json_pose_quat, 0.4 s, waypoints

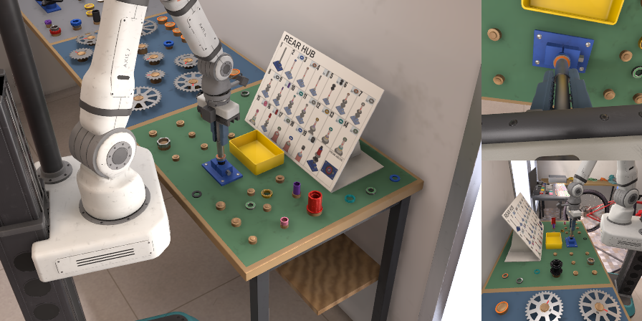R 357 184 114, 0 0 -100, 53 -85 0, 19. Camera 106 -1068 1023, 19 77 -61, 97 -26 -3
{"arm": {"position": [0.357, 0.184, 0.114], "rotation": [0.002, 0.961, 0.276, -0.002], "gripper": 0.019}}

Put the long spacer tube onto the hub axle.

{"arm": {"position": [0.357, 0.184, 0.110], "rotation": [0.002, 0.961, 0.277, -0.002], "gripper": 0.033}}
